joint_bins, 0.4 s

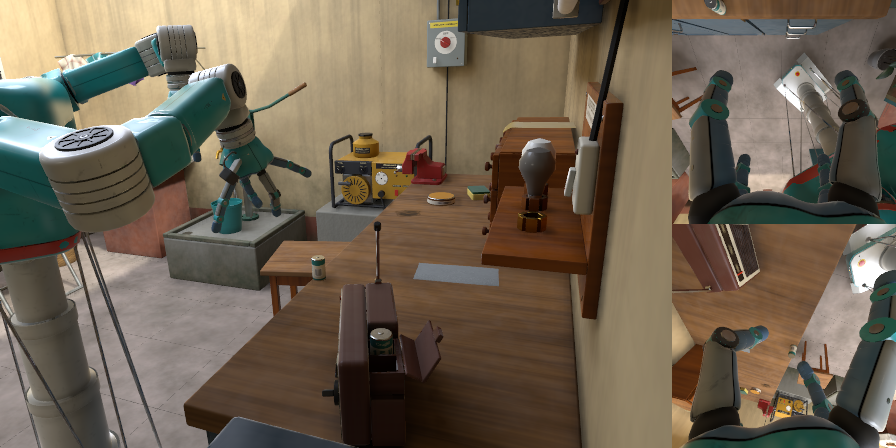R joints 50 72 -35 122 80 -89 -48, 437 -304 1145, 29 11 -95, -24 97 4, 50, tips 0 -31 123, 97 0 107, 0 32 123, -97 0 107. L joints 107 21 -72 91 -73 91 3, 351 -50 1215, 0 0 -100, 0 -100 0, 126, tips 0 73 123, 73 0 123, 0 -73 123, -73 0 123. Torso joints 580. Camera 238 -1133 1386, 35 88 -32, 92 -38 -5

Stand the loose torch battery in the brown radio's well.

147 73 93 92 91 128 129 101 128 128 128 128 128 128 128 128 128 128 128 128 128 128 128 128 128 128 128 255 128 128 128 128 128 128 128 128 128 128 128 128 128
